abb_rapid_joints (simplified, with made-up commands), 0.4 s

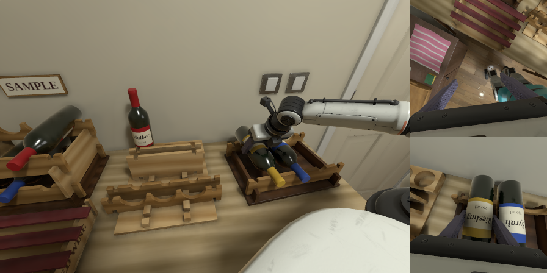R joints 72 105 -83 118 66 -58 51, 396 -566 91, 43 -25 -87, -50 -87 0, 75. L joints -10 126 44 110 135 -103 42, 321 299 359, 0 0 -100, 0 -100 0, 128. Torso joints 387. Base. Head -43 34. Camera 136 -61 514, 60 -56 -56, -68 -73 0
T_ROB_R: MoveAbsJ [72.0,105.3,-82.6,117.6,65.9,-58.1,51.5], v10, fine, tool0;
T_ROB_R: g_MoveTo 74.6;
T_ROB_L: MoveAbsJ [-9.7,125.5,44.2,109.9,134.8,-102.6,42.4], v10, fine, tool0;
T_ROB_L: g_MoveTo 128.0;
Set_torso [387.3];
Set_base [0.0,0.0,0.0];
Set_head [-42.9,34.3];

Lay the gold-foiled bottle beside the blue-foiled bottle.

T_ROB_R: MoveAbsJ [71.6,105.4,-83.0,117.9,64.9,-57.4,52.3], v10, fine, tool0;
T_ROB_R: g_MoveTo 89.6;
T_ROB_L: MoveAbsJ [-9.6,125.4,44.2,110.0,134.8,-102.6,42.5], v10, fine, tool0;
Set_base [-0.1,0.0,0.0];
